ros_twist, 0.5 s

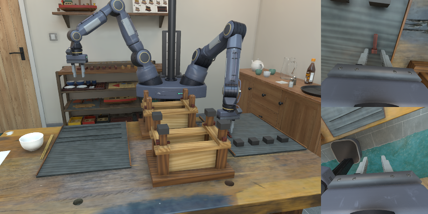R 248 -553 281, 0 0 -100, -1 -100 0, 40. L 457 296 26, 0 1 -100, 21 -98 0, 36. Base. Camera 1590 -26 562, -94 -3 -34, -3 100 0

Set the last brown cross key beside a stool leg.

right_twist: {linear: {x: 0.000, y: 0.000, z: 0.000}, angular: {x: 0.00, y: 0.00, z: 0.00}}
right_gripper: {position: 0.040}
left_twist: {linear: {x: 0.000, y: 0.000, z: 0.000}, angular: {x: 0.00, y: 0.00, z: 0.00}}
left_gripper: {position: 0.000}
cmd_vel: {linear: {x: 0.000, y: 0.000}, angular: {z: 0.000}}
